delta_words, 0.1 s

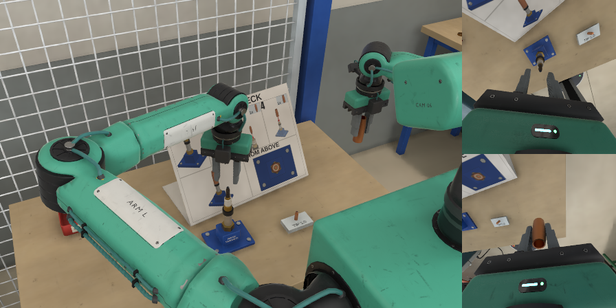R 354 702 1003, 1 100 0, 91 -1 42, 26. L -9 712 818, 0 100 1, 97 1 -23, 35. Base. Camera 938, 0 62 79, 100 0 0

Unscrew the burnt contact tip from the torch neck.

R right 0 tipaway 0 close 25 L right 1 down 4 near 1 B500500500
